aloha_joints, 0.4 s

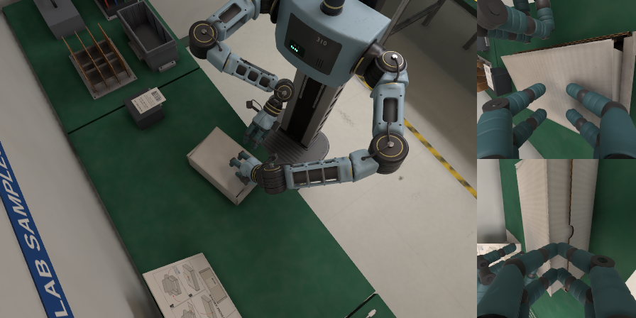R joints 87 11 -105 119 37 -95 -68, 428 29 124, 71 1 -71, -71 -1 -71, 0, tips 18 -3 130, 19 7 131, -19 6 131, -19 -4 130. L joints 90 38 -104 82 -50 57 110, 521 60 127, -8 -64 -77, 10 76 -64, 24, tips 19 19 131, 19 -21 131, -19 -20 131, -19 20 131. Torso joints 685. Base. Camera 838 311 1102, -31 -25 -91, -67 74 2
[1.579, 0.665, -1.817, 1.435, -0.865, 0.988, 1.928, 0.21, 0.019, 0.019, 0.131, 0.019, -0.021, 0.131, -0.019, -0.020, 0.131, -0.019, 0.020, 0.131, 1.512, 0.191, -1.836, 2.080, 0.646, -1.653, -1.182, 0.00, 0.018, -0.003, 0.130, 0.019, 0.007, 0.131, -0.019, 0.006, 0.131, -0.019, -0.004, 0.130, 0.685, 0.000, 0.000, 0.000]

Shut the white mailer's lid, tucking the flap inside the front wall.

[1.542, 0.710, -1.849, 1.532, -0.906, 0.902, 1.940, 0.26, 0.020, 0.024, 0.132, 0.019, -0.021, 0.131, -0.019, -0.020, 0.131, -0.019, 0.020, 0.131, 1.572, 0.237, -1.752, 2.132, 0.732, -1.688, -1.233, 0.00, 0.019, 0.016, 0.119, 0.019, -0.023, 0.111, -0.019, -0.024, 0.111, -0.019, 0.023, 0.111, 0.685, 0.000, 0.000, 0.000]
